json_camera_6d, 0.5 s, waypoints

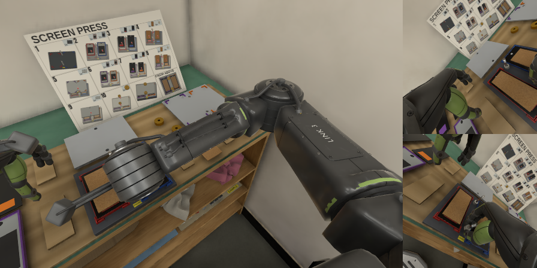R -166 134 462, 0 70 72, -60 -57 56, 7, tips 15 35 124, 23 57 125, 6 57 126, -10 43 56, -22 42 51. L -338 90 413, 0 70 72, 32 68 -66, 70, tips 15 -4 124, 24 -89 125, 7 -89 125, -10 -41 66, -22 -39 60. Base. Head -19 46. Camera 466, 0 -69 -72
{"right": {"position": [-0.166, 0.134, 0.462], "rotation": [-0.799, 0.431, -0.419, -0.601, -0.574, 0.556], "gripper": 0.007, "thumb": [0.015, 0.035, 0.124], "index": [0.023, 0.057, 0.125], "middle": [0.006, 0.057, 0.126], "ring": [-0.010, 0.043, 0.056], "little": [-0.022, 0.042, 0.051]}, "left": {"position": [-0.338, 0.090, 0.413], "rotation": [0.947, -0.230, 0.225, 0.322, 0.681, -0.658], "gripper": 0.070, "thumb": [0.015, -0.004, 0.124], "index": [0.024, -0.089, 0.125], "middle": [0.007, -0.089, 0.125], "ring": [-0.010, -0.041, 0.066], "little": [-0.022, -0.039, 0.060]}, "base": [0.000, 0.000, 0.000], "head": [-0.330, 0.801]}

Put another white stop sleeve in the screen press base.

{"right": {"position": [-0.166, 0.134, 0.462], "rotation": [-0.799, 0.430, -0.420, -0.601, -0.574, 0.556], "gripper": 0.025, "thumb": [0.015, 0.028, 0.124], "index": [0.023, 0.067, 0.125], "middle": [0.006, 0.068, 0.125], "ring": [-0.010, 0.041, 0.060], "little": [-0.022, 0.041, 0.054]}, "left": {"position": [-0.338, 0.090, 0.413], "rotation": [0.947, -0.231, 0.225, 0.322, 0.681, -0.657], "gripper": 0.070, "thumb": [0.015, -0.005, 0.124], "index": [0.024, -0.089, 0.125], "middle": [0.007, -0.089, 0.125], "ring": [-0.010, -0.041, 0.066], "little": [-0.021, -0.039, 0.060]}, "base": [0.000, 0.000, 0.000], "head": [-0.329, 0.801]}
